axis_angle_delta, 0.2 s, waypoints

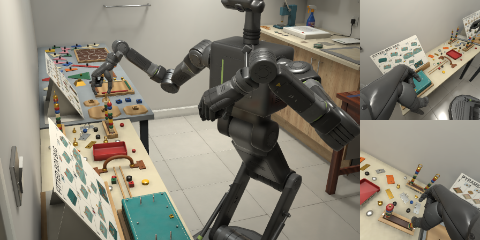R 272 -616 198, 8 17 -98, 88 -47 -1, 29, tips 15 17 125, 15 77 126, 6 44 74, -9 41 66, -22 39 60. L 429 201 376, -27 -28 -92, -76 65 2, 29, tips 15 -16 124, 15 -78 125, 6 -44 74, -10 -41 66, -22 -39 59. Base. Camera 1233 871 826, -64 -65 -41, -71 70 1

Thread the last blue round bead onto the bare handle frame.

right position: 3.5 -0.3 -4.6; rotation: -0.64 0.32 -0.70 6.4; gripper: 2.8; thumb: 0.0 0.0 0.0; index: 0.0 0.0 0.0; middle: 0.0 0.0 0.0; ring: 0.0 0.0 0.0; little: 0.1 0.0 0.0
left position: 0.0 0.0 0.0; rotation: 0.19 0.49 -0.85 0.9; gripper: 3.0; thumb: 0.0 0.0 0.0; index: 0.0 0.0 0.0; middle: 0.0 0.0 -0.1; ring: 0.0 0.0 0.0; little: 0.0 0.0 0.0
base: 0.0 -0.1 0.0
